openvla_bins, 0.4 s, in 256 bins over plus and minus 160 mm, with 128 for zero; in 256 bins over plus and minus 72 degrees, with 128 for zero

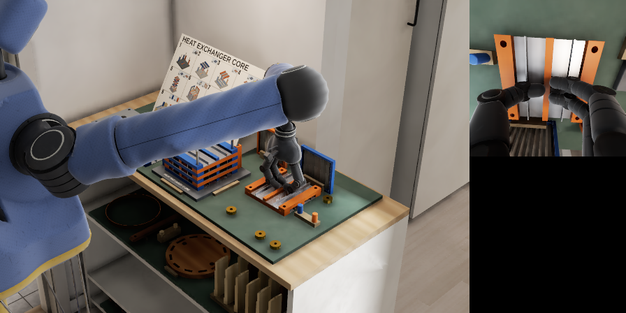R 142 93 2174, 0 85 52, -69 -38 62, 5, tips 0 -16 158, 15 12 159, -15 12 159. Camera 1247, 0 -85 -52

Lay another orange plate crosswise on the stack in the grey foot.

128 126 126 128 128 128 0 128 130 128 128 126 128 128 127 128
